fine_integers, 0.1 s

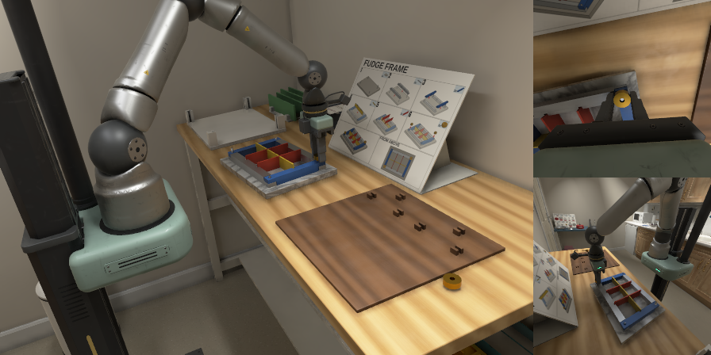R 549 84 60, 0 0 -100, -6 -100 0, 28. Camera 32 -884 513, 31 85 -42, 91 -39 -12
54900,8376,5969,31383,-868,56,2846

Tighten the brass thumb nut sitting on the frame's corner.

54919,8348,5992,31384,-838,57,46
